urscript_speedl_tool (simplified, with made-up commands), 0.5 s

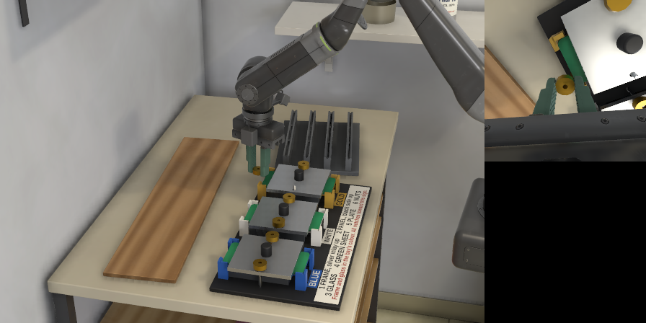R 17 873 1617, -1 100 0, 81 1 -59, 24. Base. Camera 948, -1 47 88, 100 2 0

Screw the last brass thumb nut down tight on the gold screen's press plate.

speedl(in_tool([-0.004, 0.174, -0.018, 0.00, 0.01, -0.54]), a=5)
rq_move(255)
set_base([0.000, 0.000, 0.000])
